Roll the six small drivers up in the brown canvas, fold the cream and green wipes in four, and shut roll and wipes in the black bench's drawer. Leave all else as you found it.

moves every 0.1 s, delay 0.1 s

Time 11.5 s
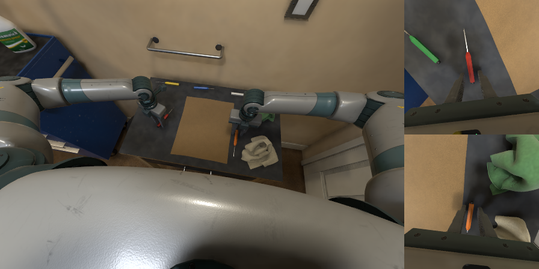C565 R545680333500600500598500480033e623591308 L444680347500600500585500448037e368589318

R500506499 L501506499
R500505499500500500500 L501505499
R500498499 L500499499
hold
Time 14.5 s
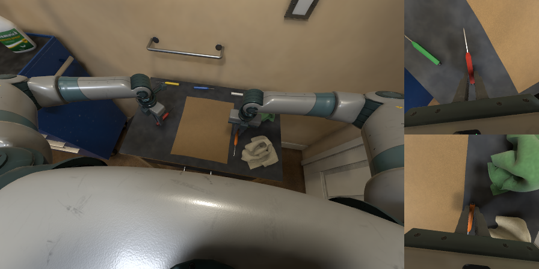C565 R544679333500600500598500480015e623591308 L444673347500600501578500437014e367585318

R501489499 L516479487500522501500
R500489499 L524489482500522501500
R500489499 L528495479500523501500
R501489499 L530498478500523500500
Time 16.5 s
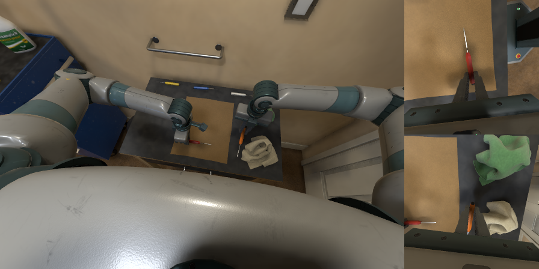C565 R548664327500600500595500468015e630584305 L481679321500600500483500401014e398599335

R501498498
hold
hold
hold
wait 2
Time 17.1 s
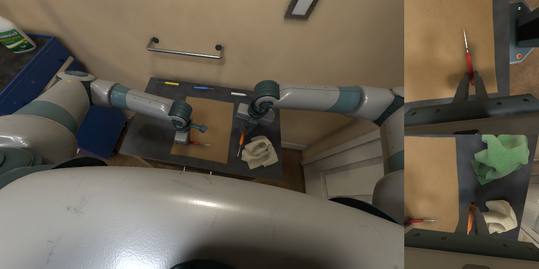C565 R549663327500600500595500468015e630584305 L481680321500600500483500401014e398599335

R499499499
L499500499
hold
R499500499
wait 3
L500499500501500500514
L500499500501500500511
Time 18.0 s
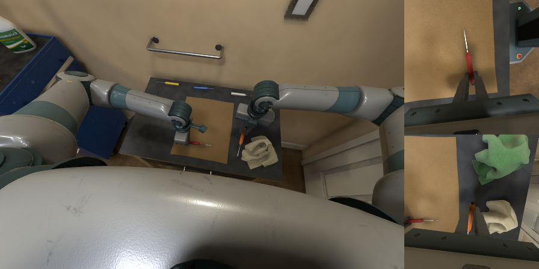C565 R548664327500600500595500468015e630584305 L481681321500600500483500401025e398599334

L500499499
hold
hold
hold
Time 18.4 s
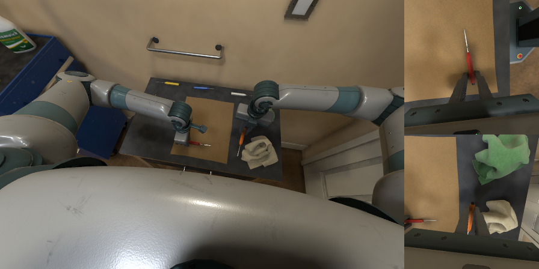C565 R548664327500600500595500468015e630584305 L481680321500600501483501401025e398599334

L500498499
L500491499
L499482500e501488507
Re499497502 L497471502500497500500
R499499499500501500500 L494466505500494500500
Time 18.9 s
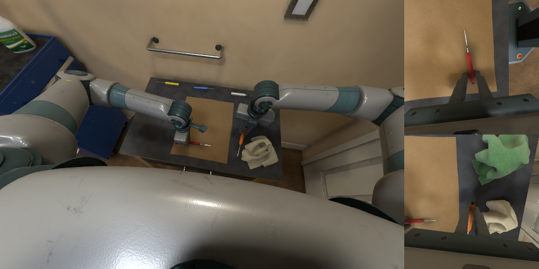C565 R548664327500600500595500468015e630584305 L481678321500600501483501401025e398598335

R496499498500504500500 L488473512500488500500
R493499497500508500500 L483484518500483500503
R489500496500514500500 L479493522500479500500
R486501495500518500500 L477497524500477500500
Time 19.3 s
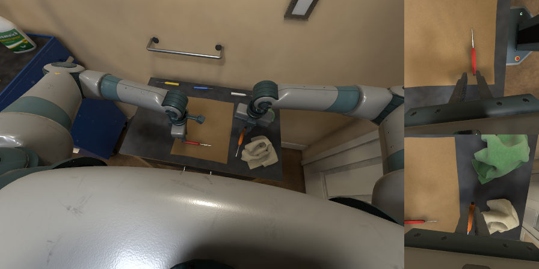C565 R547664327500600500593500463015e628585306 L476669325500600501498501400028e392591335

R483502495500521500500 L477498524500477500500
R483501495500522500500 L477498524500477500500
R483501494500522500500 L477497524500477500500
R483501494500522500500 L477497524500476500503
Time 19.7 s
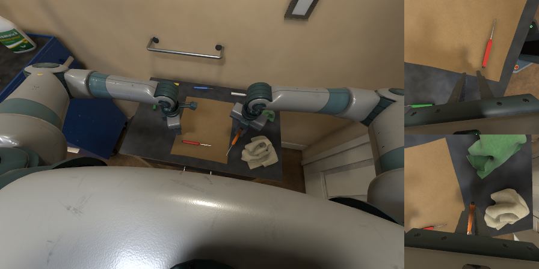C565 R542664325500600500581500441015e624590308 L469668334500600500525500403028e384589331

R483502494500521500500e485512506 L477497525500476500500
R482502494500522500500e484512506 L478498524500477500500
R483502495501522500500 L477498524500477500500
R483501495501522500500 L477498524501477500500
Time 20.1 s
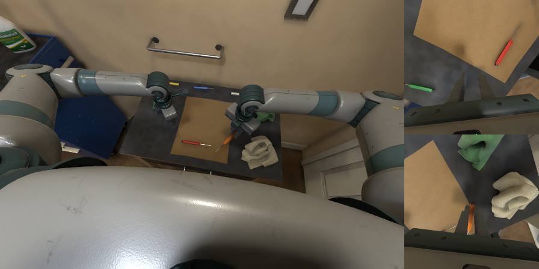C565 R536665323500600500563500423015e619594309 L461668342500600500550500414031e378587327

R483501494500522500500 L477497524501477500500
R483501494500522500500 L478497524501477500500
R483502494500522500500 L478497524500477500500
R483502494500521500500 L478498524500477500503
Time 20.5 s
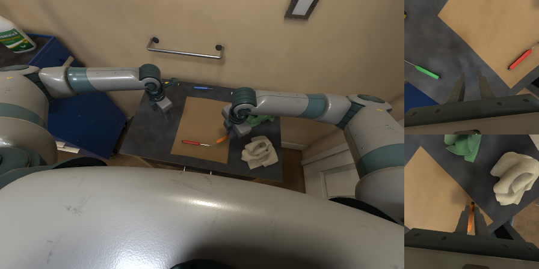C565 R530666322500600500541500409015e613600310 L453667351500600500572500430031e373585324

R483502495500521500500e483513503 L478497524500476500500
R483501495501522500500e483517500 L478497524501477501500
R483501495501521500500e479535488 L478497524501477501500
R483501494501521500500e471561469 L478497523501478500500
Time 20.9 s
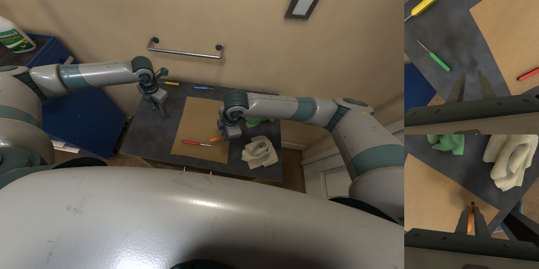C565 R525666321500600500520500402015e609603311 L447667358500600500587500450034e371584322

R484502494500521500500e460577454 L478498523500478500500
R487504494500520500500e458572451 L479499522500478500500
R490511495500517500500e464555457 L482504520500480500500
R492520496501514499500e473539466 L486510517501482500500
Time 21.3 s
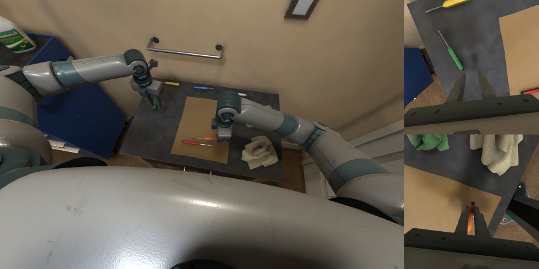C565 R519667319499600499493499400015e595629295 L438667367500600500597500477034e369583321

R495526497501509499500e484525475 L489517514501485500500
R498528498 L491521512501487501500
R500524499 L492524510500488501500
R501519499 L494524510500489500500e507508503
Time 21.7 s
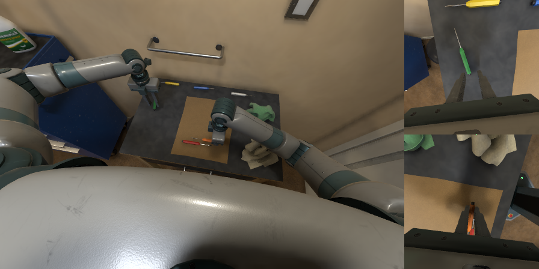C565 R517676318500600500483500401015e591636288 L434673372500600500600500495034e370586321

R501511499 L495521508501491500500
L495516506501493500500
L497509503
R500500499
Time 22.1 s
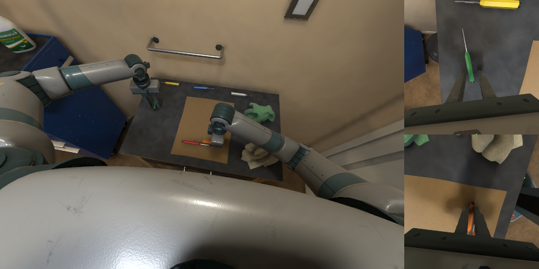C565 R517680318500600500483500401015e592637286 L432679375500600500600500504034e371587321

hold
hold
L501499499500499500500
hold
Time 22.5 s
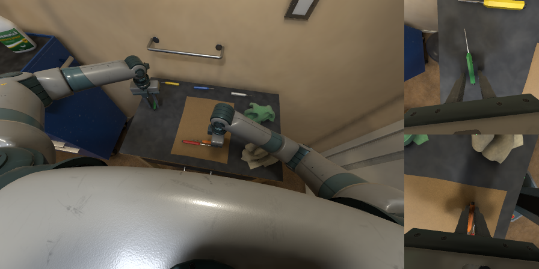C565 R517680318500600500483500401015e592637286 L432680375500600500600500506034e371588321

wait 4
R501499499 L501498499
hold
hold
R501499499500500500515 L501499498500500500493
R501499499500500500510 L501500498
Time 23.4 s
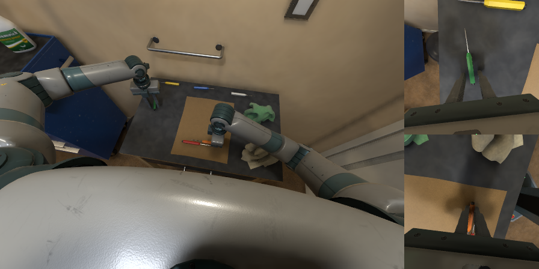C565 R517680318500600500483500401015e592637286 L432680375500600500600500507031e371588321

L501500498500501500493
R501498499
R501492500501499503500 L501499499500500500493
R502484500501498506500
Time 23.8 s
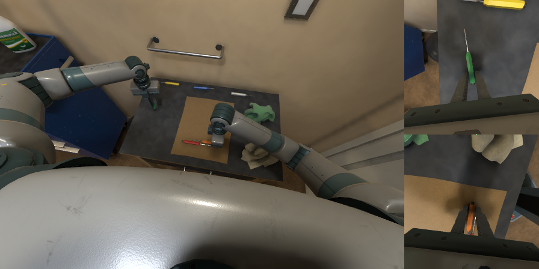C565 R517680318500600500483500401025e592637286 L432681375500600500600500506020e371588321

R503473501502496509500 L500499499500500501494
R504467503502493511500
R506471509503488508500e522485508 L501499499500500500494
R509481514503483504500 L501499499
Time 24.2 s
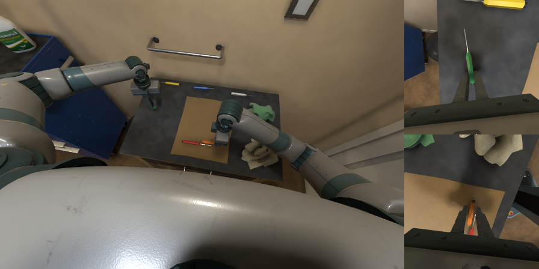C565 R518673319491600501487500401025e596635286 L432681375500600500600500506014e371588321

R512489518503480501500
R513493519503478499503
R514494519503477498500
R513494519503477498500
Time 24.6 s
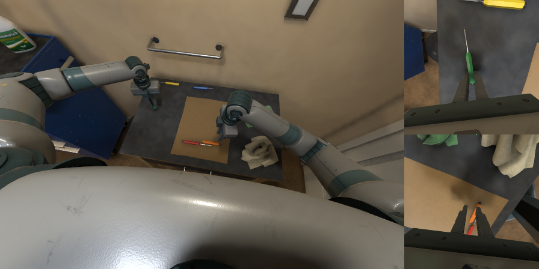C565 R521668324488599503509504400026e602629290 L432681375500600500600500507014e371588321

R513494519503477498500
R514494520504478498500
R513494520504478498500
R514495520504478498500 L500497499
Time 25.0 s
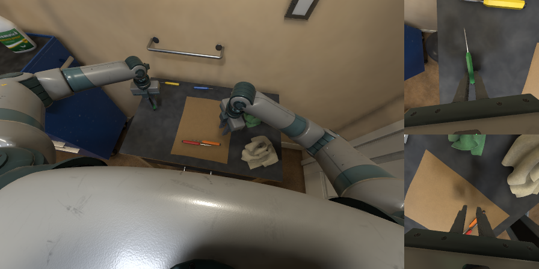C565 R525666331490599503535507407028e606623295 L432681375500600500600500507014e371588321

R513494520503477498503 L500487499500497501500
R513494519503477498500e512479513 L502475498500493500500
R513494519503477498500e511479512 L510465493501487500500
R513494519504478498500e511480511 L520463484500482500500
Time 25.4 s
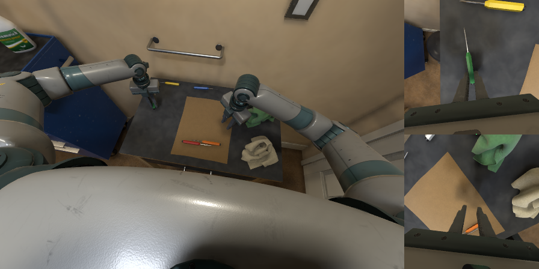C565 R529664338491600504559509420031e610617299 L432678375500600500600500510014e371587321

R514495520504478498500 L534471474500479500500
R513495519504478498500 L544483466500479500500
R513495520503477498500 L551491462500479500500
R512495520503477498503 L553494460500479500500
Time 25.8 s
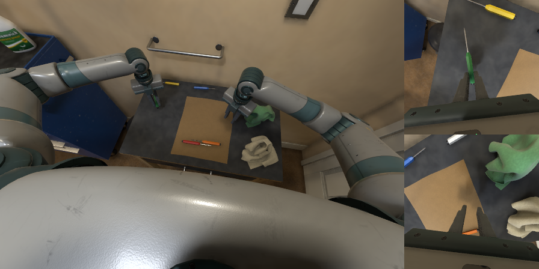C565 R534662346492599507580510441031e614608303 L444667367499600501594500534014e373587323

R512496520503477498500 L553495459499479500500
R511497519503478498500 L553496459499479500500e532520515
R511497519503478497500 L554496460500478499500e536521515
R510498518503478497500 L555497461500478499500
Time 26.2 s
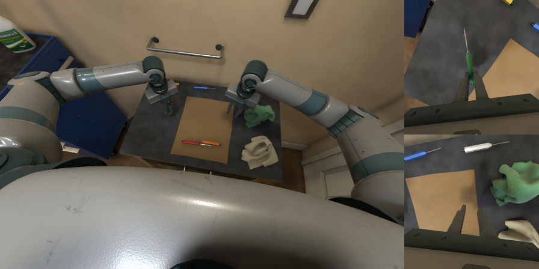C565 R538662353493599508593509465034e616603306 L461666353499600500583500556014e383594327

R509498518502477497500 L556498463500478499500
R508499518502477498500 L556499465500477500500
R507499519502477498500 L557501468500477500500
R507500518502478497500 L557503470500477500500e557528509
